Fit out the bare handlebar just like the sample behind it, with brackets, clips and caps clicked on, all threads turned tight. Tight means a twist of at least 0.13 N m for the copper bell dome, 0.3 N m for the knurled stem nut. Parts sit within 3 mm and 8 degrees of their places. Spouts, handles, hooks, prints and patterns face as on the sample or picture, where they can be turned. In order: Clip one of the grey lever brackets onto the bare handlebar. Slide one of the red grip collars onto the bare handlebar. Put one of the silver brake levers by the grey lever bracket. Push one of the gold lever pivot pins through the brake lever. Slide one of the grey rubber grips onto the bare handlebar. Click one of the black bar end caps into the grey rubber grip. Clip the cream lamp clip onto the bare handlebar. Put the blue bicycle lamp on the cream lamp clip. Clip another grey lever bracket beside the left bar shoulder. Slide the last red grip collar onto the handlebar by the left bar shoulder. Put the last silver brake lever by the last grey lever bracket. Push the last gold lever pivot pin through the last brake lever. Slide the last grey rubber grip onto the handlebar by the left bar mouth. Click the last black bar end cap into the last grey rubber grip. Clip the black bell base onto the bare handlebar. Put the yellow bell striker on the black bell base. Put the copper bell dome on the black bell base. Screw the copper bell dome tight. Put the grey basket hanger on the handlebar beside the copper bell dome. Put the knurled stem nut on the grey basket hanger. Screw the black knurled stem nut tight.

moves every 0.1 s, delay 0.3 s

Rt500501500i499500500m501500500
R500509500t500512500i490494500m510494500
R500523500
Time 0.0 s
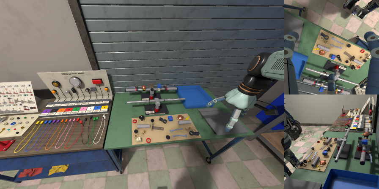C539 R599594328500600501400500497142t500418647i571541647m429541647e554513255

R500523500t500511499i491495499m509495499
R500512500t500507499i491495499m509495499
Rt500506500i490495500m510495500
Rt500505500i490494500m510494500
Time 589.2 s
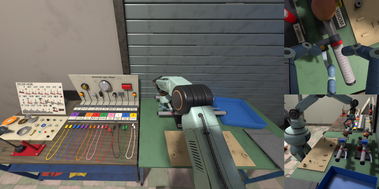C539 R551648387544589486429524434045t500469633i526515632m473515633e540557316

R500500500
hold
R500501500
R500507501
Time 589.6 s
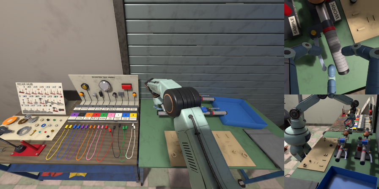C539 R543649385547587484431525432045t500469633i526515632m473515633e533562317

R500513502
R500514501
R500511501
R499506504
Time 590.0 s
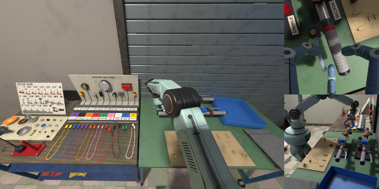C539 R543651386547587484431525432045t500469633i526515632m473515633e533562318

R499502507
R500500507
R500500506
R500500505
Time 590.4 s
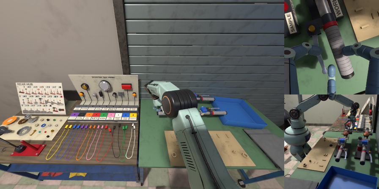C539 R543655387547587484431525432047t500469633i528516633m473515633e532566319

R500500504i495496499
Ri494495498
Ri492494498
R500501499i491494497
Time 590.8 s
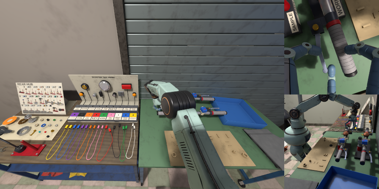C539 R543655389547587484431525432050t500469633i531519634m473515633e532568320

R500500497
R501494498i491494496
R500488499i492495496
R500482500i499500500
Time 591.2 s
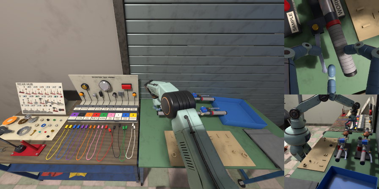C539 R543655388547587484431525432048t500469633i530517634m473515633e532568320

R500481500i504503502
R500488500
R500496500
hold
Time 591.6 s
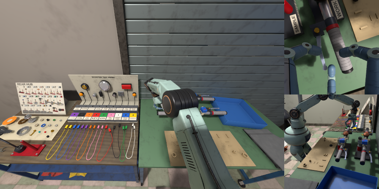C539 R543649388547587484431525432043t500469633i523513631m473515633e532565319

hold
R514495487502503502500t500503500i497498500m503498500
R529491474505507504500t500502499i496497498m505497498
R540496463508511507500t500503500i498499500m503499500
R544508459510513510500t500505498i495497498m505497498
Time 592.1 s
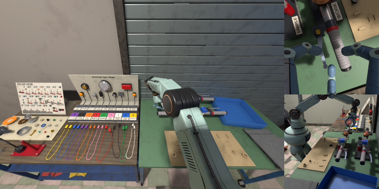C539 R543647388547587484431525432046t500469633i526515633m473515633e533563318

R545516458510516513500t500501500i500500501m500500501
R546519457510518514500
R545520458509519514500m498501501
R544522459508518514500
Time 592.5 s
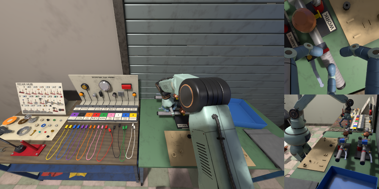C539 R556646376538591487421525443039t500472633i524513632m477514632e543544307

R542528462507516513500
R536534467505514511500
R526535476503511508500
R516532486501506504500
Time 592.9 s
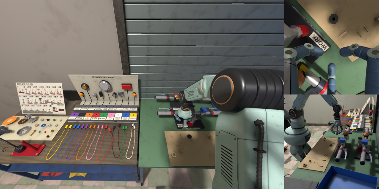C539 R577656356513599495404511473038t500473633i523513632m477513633e558534297

R507520493500503502500
hold
hold
hold
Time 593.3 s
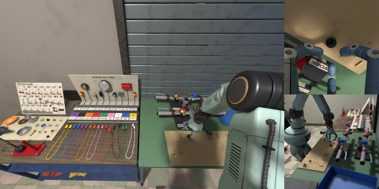C539 R588669346501600500401501489038t500473633i523513632m476514633e569537298

hold
hold
R501511500500491499500
R503522499501484499500
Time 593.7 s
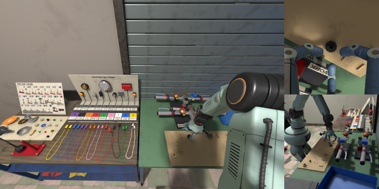C539 R590672345499600500400499490038t500473633i523513632m476514633e570538299

R502524499500488500500
R501521500500496500500
R500513500
hold
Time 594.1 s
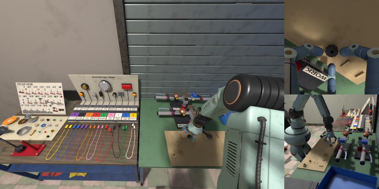C539 R590677345500600500402500478038t500473633i523513632m476514633e571541302

hold
hold
Rt500506500i496498500m504498500
hold
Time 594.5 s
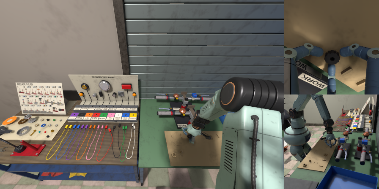C539 R590683345500600500403500475038t500473633i523513632m476514633e572545305

Ri496498500m504498500
Rt500503500i496498500m504497500
Rt500502500i496498500m504497500
Rt500498500i499500500m501500500
Rt500501498i497498497m503498497
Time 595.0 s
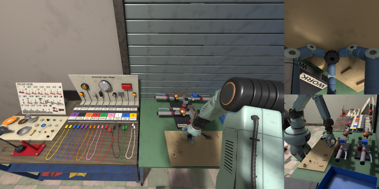C539 R590683345500600500403500475030t500478633i520512633m480512633e572545305

Rt500504497i493496495m507497495
R500500500t500506496i491495494m509495494
R500496500t500505497
R500492500i492496496m508496496
R500487500
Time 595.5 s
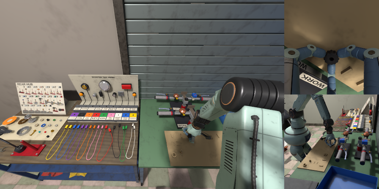C539 R590683345500600500403500475027t500478632i519510632m481510632e572545305

R500484500
R500489500
hold
hold
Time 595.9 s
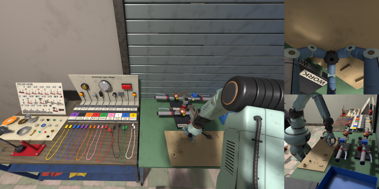C539 R590679345500600500403501475025t500479631i518510631m482510631e571542303

hold
R500485501500499500500
R501469504500498500500
R506461514500492500500
R511461525500486500500
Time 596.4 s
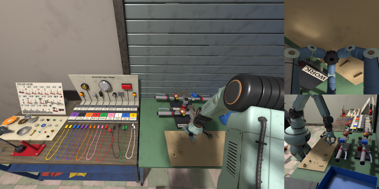C539 R590677345500600500403500475025t500479631i518510632m482510632e571541301

R514462533500482500500
R515464536500479500500
R516467537500480500500
R515470536500483500500
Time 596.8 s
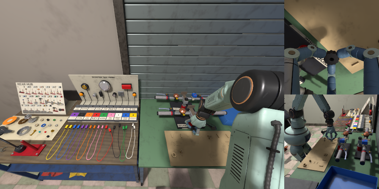C539 R592663349501600501406501466025t500479631i518510632m482510632e569535296

R511485527500489500500
R508498519500494500500
R504503509500497500500
hold
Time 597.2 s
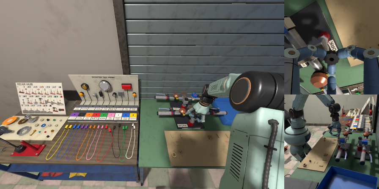C539 R599648364501600500419501441025t500479631i518510632m482510632e570537298

hold
hold
R499503500499501498500
R498505500498500495500
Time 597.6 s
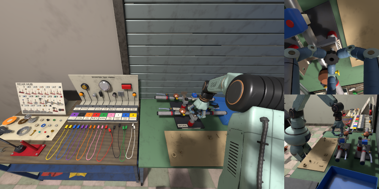C539 R601646371500600500425500434025t500479631i518510632m482510632e572541301

R498505500
R499504500
R501502499
R502501499
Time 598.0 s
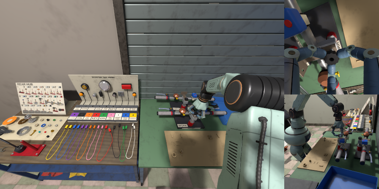C539 R601647371504600499425502434025t500479631i518510632m482510632e571541302

R502501499501500503500
R500501500501500505500
R500503500501500504500
R500505500
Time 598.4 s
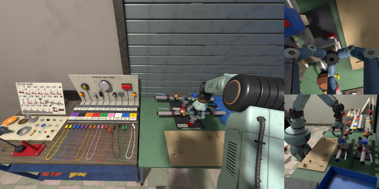C539 R601648371505600498425503434025t500479631i518510632m482510632e571541302

R499504500
Ri491497495
hold
hold
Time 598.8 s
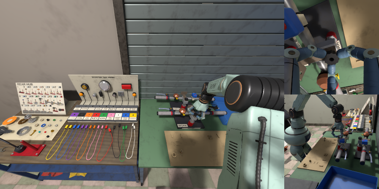C539 R601649371500600500425500434025t500479631i518510632m482510632e572542302

R499501501500523500500t500509495i486494491m513493491
R499501501500545499500t500515491i479490484m520489485
R499501501500553499500t500516491i478489483m521488484
R499500501500554500500
R499500501500555500500
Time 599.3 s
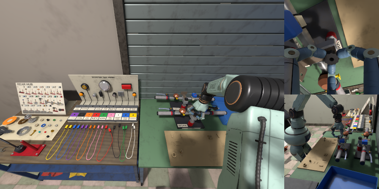C539 R601650371499600500417500444025t500479631i518510631m483510631e572542302

R499500501500555500500
R499500501500554500500
R500500501499554500500
R500500501499555500500
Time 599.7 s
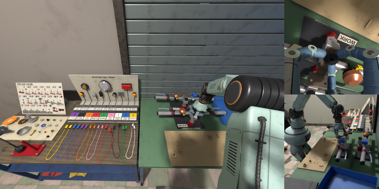C539 R601650371500600500402500520023t500480631i517509631m483509631e572542302

R499500501500554499500
R499500501500554499500
R500500501500554500500
R500500501500555500500
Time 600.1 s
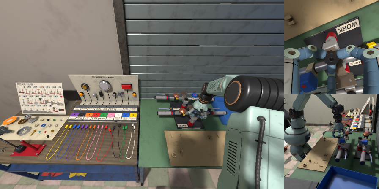C539 R601650371500600500446500584023t500480631i517509631m483509631e572542302

R500500500500555500500
R500500500500553500500
R500500501500553499500
R500500501500554499500
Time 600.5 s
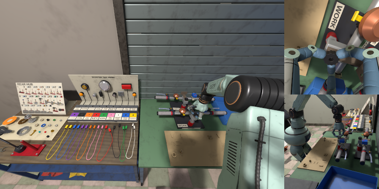C539 R601650371500600500514500599023t500480631i517509631m483509631e572542302

R500500500500554500500
R500500500500554500500
R500499500500553499500
R499499500500554499500
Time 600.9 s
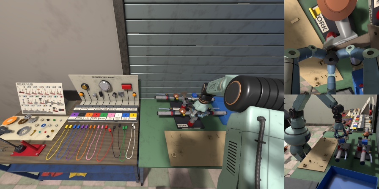C539 R602650371500600500581500558023t500480631i517509631m483509631e572542302

R499500500500554500500
R500500500500554500500
R500499500500554499500
R499499500500553499500
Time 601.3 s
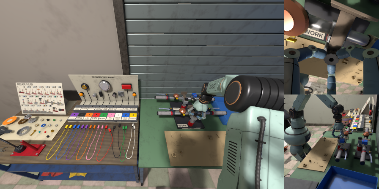C539 R601650371500600500596500472023t500480631i517510631m483510631e572542302

R499499500500554499500
R499499500500554500500
R499499500500550500500
R500499500500532500500
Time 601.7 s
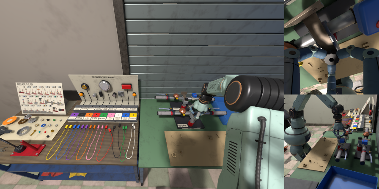C539 R601650371500600500547500412023t500480631i517510631m483510631e572542302

hold
hold
hold
R499502500t500508495i488494493m511493493
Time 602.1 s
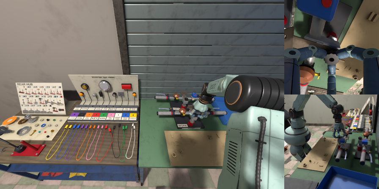C539 R601650371500600500481500402023t500480631i517510631m483510631e572542302

R499504500499497500500t500499500i499500500m501500500
R500504500499479500500t500498500i501501500m499501500
R500504500500459500500t500496500i503502500m497502500
R500504500500449500500t500494501i505502500m495503500
R500502500500447500500t500494501i505502501m494503501
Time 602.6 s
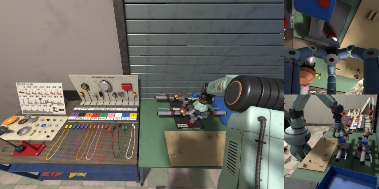C539 R601650371500600500482500402025t500479631i518510631m483510631e573542303

R500500500500448500500t500497501i504502501
R500500500500448501500i502501501m498501501
R500500500500448501500
R501500500500448500500
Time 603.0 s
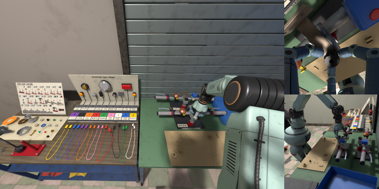C539 R601651371500600500548500412036t500473632i522512632m478513632e572543303

R501500500500448500500
R500500501500448501500
R500500501500448501500
R500500500500448500500
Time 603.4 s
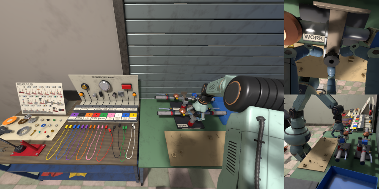C539 R601651371500600500593500463039t500472632i524513632m476514633e572543303

R500500500500448500500
R499500500500448501500
R500500500500447501500
R500500500500448500500
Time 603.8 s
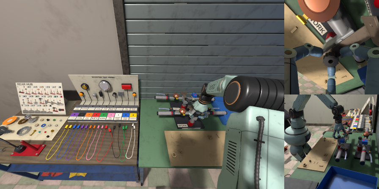C539 R602651371500600500588500548039t500473632i524513632m476514633e573543303

R500500500500449500500
R499500500500448500500
R500500500500448501500
R500500500500448501500
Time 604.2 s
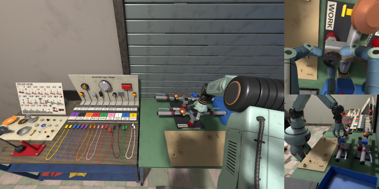C539 R601651371500600500529500596039t500473632i524513632m476514633e572543303

R500500500500448500500
R499500500500448500500
R499500500500447500500
R500500500500448500500
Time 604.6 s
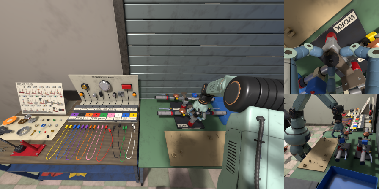C539 R601651371500600500462500592039t500473632i524513632m476514633e573543303

R500500500500448500500
R500500500500448501500
R500500499500447501500
R500500499500448500500
